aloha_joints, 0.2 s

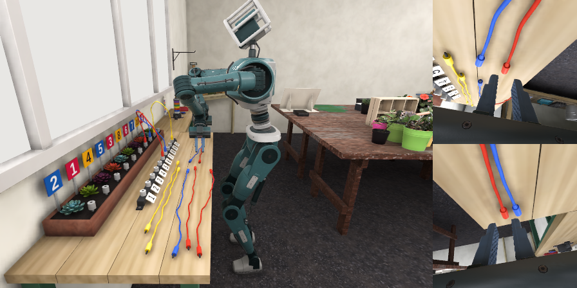R joints 91 22 -132 121 77 -92 14, 293 -226 55, 0 -63 -78, 100 -1 0, 21. L joints 87 16 -125 115 80 -98 15, 298 181 56, -1 64 -77, -100 -2 0, 21. Torso joints 429. Base. Camera 235 1273 466, -2 -94 -33, -100 2 1
[1.511, 0.276, -2.185, 2.006, 1.403, -1.706, 0.258, 0.19, 1.595, 0.376, -2.311, 2.112, 1.344, -1.608, 0.242, 0.19, 0.429, 0.000, 0.000, 0.000]

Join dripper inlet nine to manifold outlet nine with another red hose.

[1.501, 0.274, -2.199, 1.993, 1.394, -1.708, 0.255, 0.19, 1.591, 0.394, -2.338, 2.111, 1.322, -1.607, 0.234, 0.00, 0.429, 0.000, 0.000, 0.000]
